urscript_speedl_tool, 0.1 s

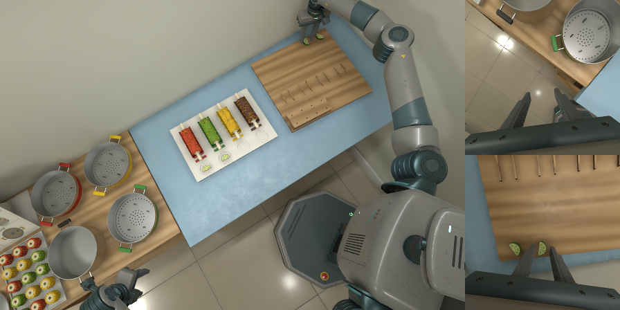R 284 1047 846, 0 100 -1, -98 0 -21, 38. L -383 945 -206, 0 100 -1, 26 1 97, 62. Base. Camera 1086, -7 96 26, 100 7 0

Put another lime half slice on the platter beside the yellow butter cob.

speedl(in_tool([0.006, 0.008, 0.008, 0.00, 0.00, 0.00]), a=5) # right
rq_move(178) # right
speedl(in_tool([0.000, 0.000, 0.000, 0.00, 0.00, 0.00]), a=5) # left
rq_move(131) # left
set_base([0.000, 0.000, 0.00])
